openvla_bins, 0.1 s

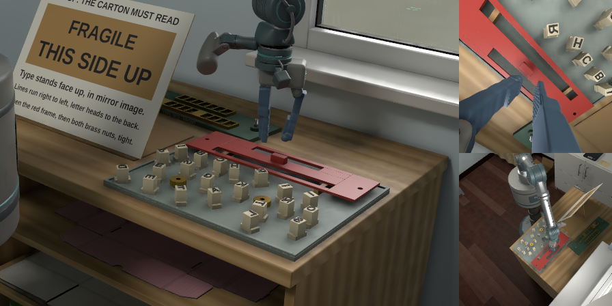R 74 -35 1455, -5 92 38, -99 -10 11, 25. Base. Camera 576, 6 -93 -37

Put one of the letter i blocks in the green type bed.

106 128 124 129 110 121 71 128 128 128
